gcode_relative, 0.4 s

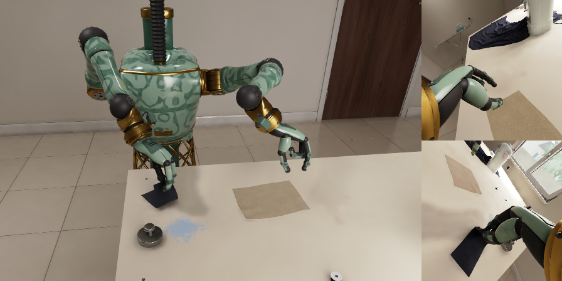R 481 -3 50, 10 8 -99, 75 65 13, 0, tips 15 34 104, 18 45 104, 3 46 105. L 497 304 84, 32 8 -94, 11 -99 -5, 15, tips 11 -20 104, 18 -59 105, 5 -37 58. Camera 1127 -3 505, -87 14 -47, 15 99 2

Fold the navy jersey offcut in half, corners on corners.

T1 G91 G1 X-20.3 Y-18.0 Z-14.5 A2.9 B-4.0 C0.6 S0.0
T2 G91 G1 X0.1 Y-0.5 Z0.1
